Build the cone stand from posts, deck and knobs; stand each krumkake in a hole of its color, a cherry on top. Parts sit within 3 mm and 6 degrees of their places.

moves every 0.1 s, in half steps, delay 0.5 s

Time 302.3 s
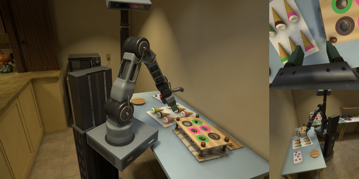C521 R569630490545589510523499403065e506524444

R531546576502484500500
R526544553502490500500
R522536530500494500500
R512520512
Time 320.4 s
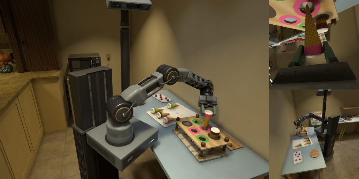C521 R610621447484559421598500481050e547560451

R500514500
R500508500
hold
hold
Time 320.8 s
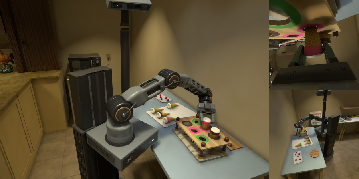C521 R610633447484559421598500481050e549566453

hold
R500500500500502500511
hold
R500500498500500500500
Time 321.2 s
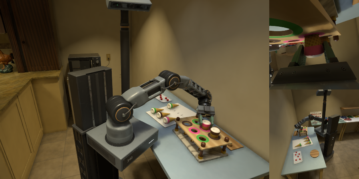C521 R610636447484559421598500481050e550568453

hold
R498498500
hold
hold
hold
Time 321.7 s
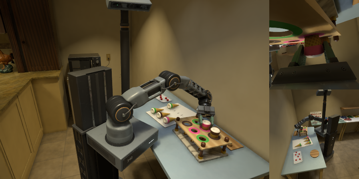C521 R610637447484559421598500480050e550568453

hold
hold
hold
hold
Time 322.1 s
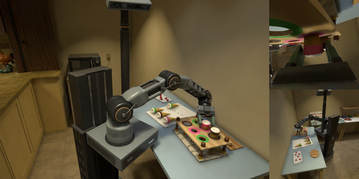C521 R610636447484559421598500480061e550568453

hold
hold
hold
R500474500
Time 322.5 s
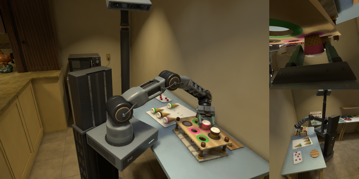C521 R610636447484559421598500480061e550568453

R500448500500500500505
R498442502502500500500
R494448511504502499500
R482464536513510496500
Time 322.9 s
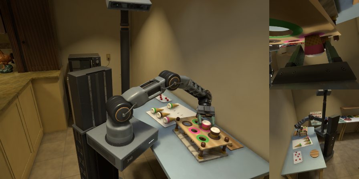C521 R610636447484559421598500480061e550568453

R469482560523514493500
R462496573530518492500
R462502577532520491500
R463508579532520491500
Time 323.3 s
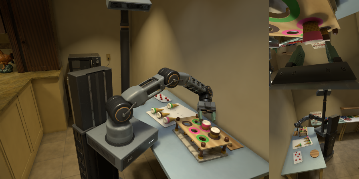C521 R610628447484560422598500480061e548563452

R463510581530518488500
R463512581530518486500
R463512581530520486500
R465514582528520486500
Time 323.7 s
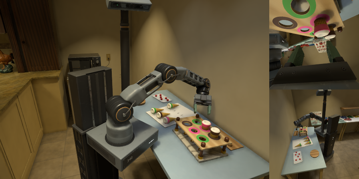C521 R604623458480572434596500471066e544557453

R467514580529520484500
R467516580529520482500
R467516582529520482500
R467516582527518480500
